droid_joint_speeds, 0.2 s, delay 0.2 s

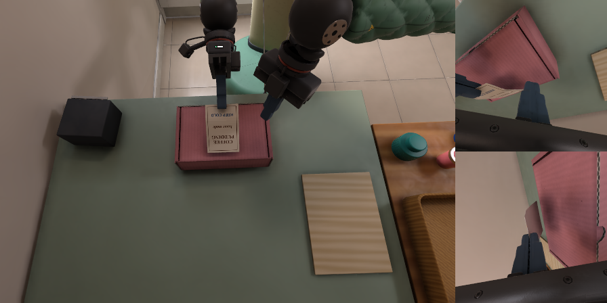R joints 9 -3 -26 104 -1 -42 -87, 795 102 147, 85 40 -34, -31 -14 -94, 0. L joints 38 41 -48 108 45 -83 28, 785 207 161, 35 -13 -93, 35 94 0, 0. Torso joints 901. Base. Camera 1041 234 624, -29 -15 -95, -40 92 -2

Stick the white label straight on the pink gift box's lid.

[-0.09, 0.05, -0.02, -0.04, -0.02, 0.14, 0.03, 1.00, 0.15, -0.38, -0.10, -0.51, -0.14, 0.10, -0.06, 1.00, 0.001, -0.001, 0.001, 0.01]
